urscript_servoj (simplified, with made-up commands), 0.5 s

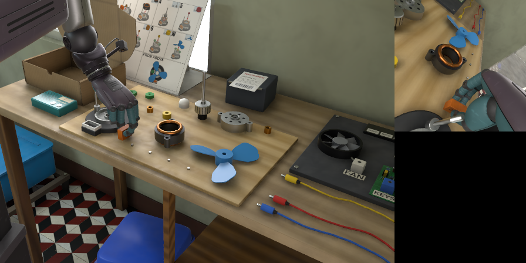R joints -8 87 -1 86 133 -42 -11, 415 -65 35, -1 -2 -100, -45 -89 2, 11, tips 15 33 125, 24 58 126, 6 60 125, -10 40 61, -21 39 56. Torso joints 934. Base. Camera -455 -411 583, 84 16 -51, 20 -98 3
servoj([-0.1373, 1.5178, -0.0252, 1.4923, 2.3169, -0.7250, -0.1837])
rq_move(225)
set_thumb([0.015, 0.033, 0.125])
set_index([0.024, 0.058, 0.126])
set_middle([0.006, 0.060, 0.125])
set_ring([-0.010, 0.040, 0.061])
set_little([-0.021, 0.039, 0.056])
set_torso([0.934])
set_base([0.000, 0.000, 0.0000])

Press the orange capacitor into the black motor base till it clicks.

servoj([-0.1498, 1.3998, -0.0112, 1.5972, 2.3100, -0.7440, -0.1844])
rq_move(255)
set_thumb([0.017, 0.049, 0.120])
set_index([0.022, 0.049, 0.123])
set_middle([0.006, 0.054, 0.123])
set_ring([-0.009, 0.041, 0.058])
set_little([-0.021, 0.040, 0.053])
